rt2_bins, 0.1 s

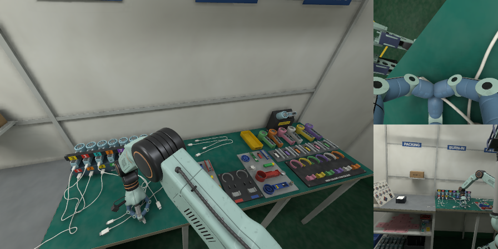R 391 220 6, -52 2 -86, 86 -4 -52, 3, tips 0 -10 130, 5 2 131, -10 6 131. Base. Camera 50 169 731, 71 -38 -59, -47 -88 0

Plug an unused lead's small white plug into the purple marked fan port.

0 128 128 129 128 128 128 255 128 128 128 128 128 128 128 128 128 128 128 128
